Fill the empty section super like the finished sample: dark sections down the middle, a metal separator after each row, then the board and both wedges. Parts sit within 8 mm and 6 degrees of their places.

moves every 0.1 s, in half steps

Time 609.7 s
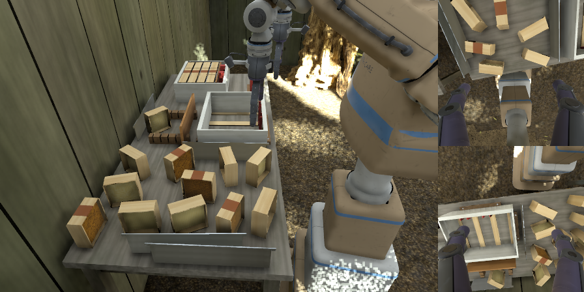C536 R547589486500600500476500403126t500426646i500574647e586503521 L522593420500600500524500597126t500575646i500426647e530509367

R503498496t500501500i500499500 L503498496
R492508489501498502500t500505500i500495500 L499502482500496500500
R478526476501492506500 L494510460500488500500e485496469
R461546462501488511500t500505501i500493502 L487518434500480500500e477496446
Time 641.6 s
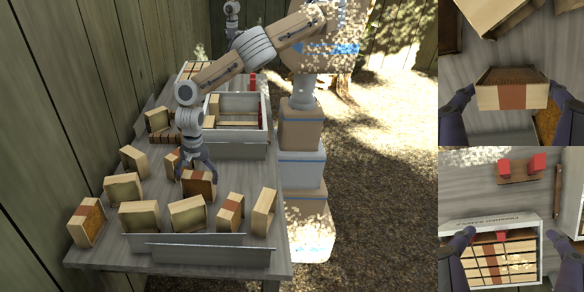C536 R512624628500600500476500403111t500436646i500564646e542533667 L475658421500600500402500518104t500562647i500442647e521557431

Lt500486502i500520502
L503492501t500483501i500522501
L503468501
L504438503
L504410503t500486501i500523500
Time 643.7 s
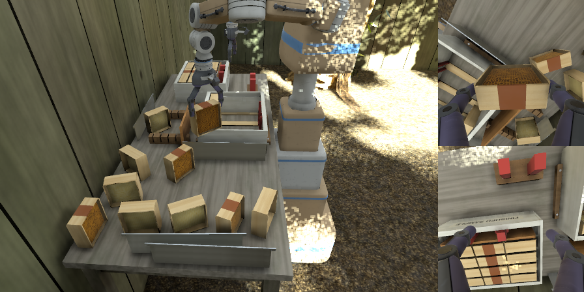C536 R512624628500600500476500403111t500436646i500564646e542533667 L483621478500600499420499440103t500561646i500442647e516530441

L519498592503460501500e473492567
R504496498 L518496591502460499500
L516496592502460499500
L516498592500462500500
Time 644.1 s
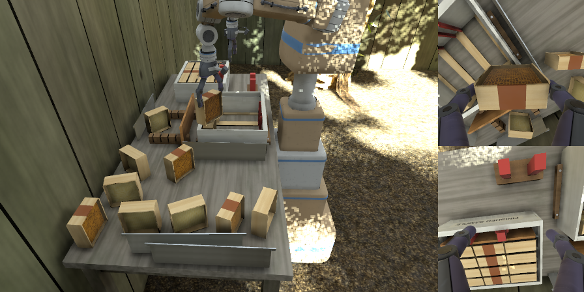C536 R512624628500600500476500403111t500436646i500564646e542533667 L487621498500600499441499419103t500561646i500442647e511529455

L518498591500462500500e485496581
L517498589503460501500e491492580
L518498591503460501500
L518498591502460499500
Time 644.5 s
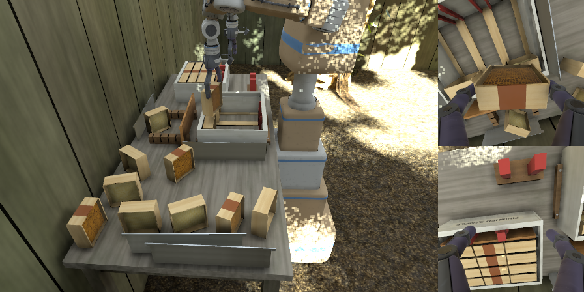C536 R512624628500600500476500403111t500436646i500564646e542533667 L490621518500600499467499406103t500561646i500442647e508529472

L517498586500462500500e503508585
L514496572501468502500e509496575
L512496555501476502500e510496556
L506498528503486501500
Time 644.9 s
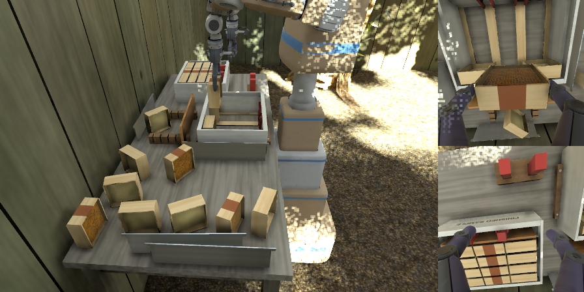C536 R512624629500600500476500403111t500436646i500564646e542533667 L492621534500600499490499400103t500561646i500442647e509530488

L504498507
hold
hold
hold
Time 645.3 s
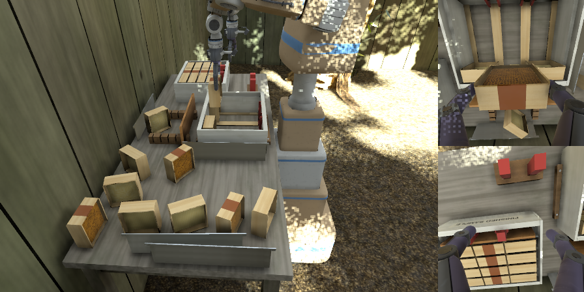C536 R512624628500600500476500403111t500436646i500564646e542533667 L492621536500600500492500400103t500561646i500442647e509530489

hold
L503498494
L502498492
hold
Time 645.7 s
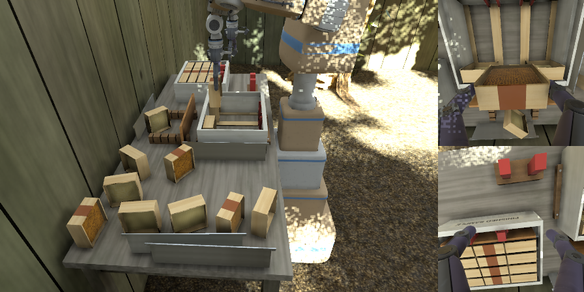C536 R512624628500600500476500403111t500436646i500564646e542533667 L492621535500600500492500400103t500561646i500442647e509530488

hold
hold
L505510497498500501500
L507520496499500503500
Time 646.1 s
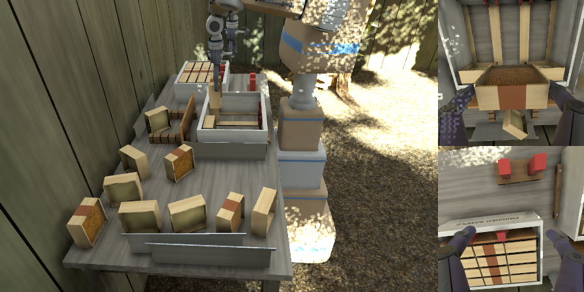C536 R512624628500600500476500403111t500436646i500564646e542533667 L493623535500600499492499400103t500561646i500442647e509531488

L507522496
L507522496
L505524497
L504528498
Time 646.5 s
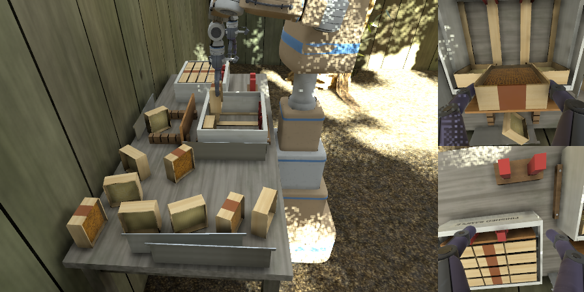C536 R512624628500600500476500403111t500436646i500564646e542533667 L493628535499600500492500400103t500561646i500442647e509534488

L504540498
L501552497
L503562496
L503568496
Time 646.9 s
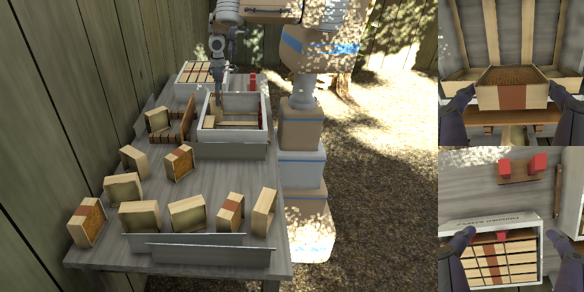C536 R512624628500600500476500403111t500436646i500564646e542533667 L493639535499600499492499400103t500561646i500442647e508542490

L504570498
L503568496
L503556496
L504538498
